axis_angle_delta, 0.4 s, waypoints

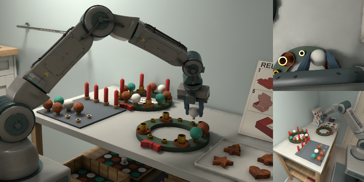R 652 -300 70, 39 6 -92, 19 -98 2, 42. Base. Camera -449 -787 491, 79 55 -28, 58 -82 3

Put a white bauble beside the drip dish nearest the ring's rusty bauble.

position: 0.2 0.1 -0.4; rotation: -0.14 -0.05 0.99 0.3; gripper: 3.8
base: 0.0 0.0 0.0
